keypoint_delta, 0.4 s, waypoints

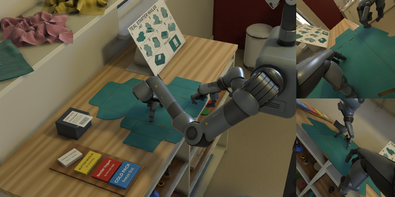R 195 1228 1577, -24 97 5, -96 -25 16, 29, tips 18 15 108, 27 77 109, 6 44 75, -13 40 67. L -27 1235 1545, 0 100 1, -34 1 -94, 73, tips 17 15 121, 29 -106 124, 6 -44 75, -13 -40 67. Base. Camera 1248, -3 60 80, 100 5 0

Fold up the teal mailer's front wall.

R518532502447494508447468507t500500500i500500500m500500500r500501500 L501520502505498507494502480t501494502i500500500m500500500r500500500 B500500500
